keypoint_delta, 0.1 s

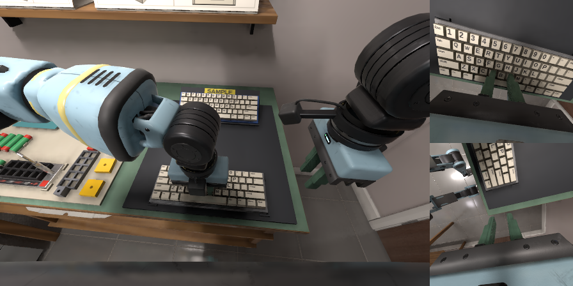R 185 278 142, 0 100 -1, 10 1 99, 25. L -30 378 154, 0 100 1, 100 0 -7, 25. Base. Head 0 51. Camera 426, 0 78 62, 100 0 0

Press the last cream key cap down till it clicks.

L499498500505500499491500501
